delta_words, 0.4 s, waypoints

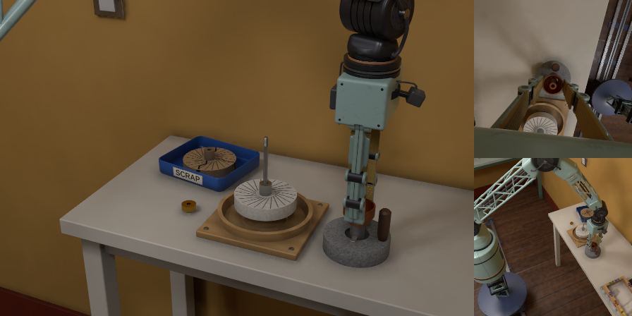R 212 561 975, 0 100 0, -41 0 -91, 55. Camera 661, 0 44 90, 100 1 0

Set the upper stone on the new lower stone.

R right 0 tipaway 0 open 17
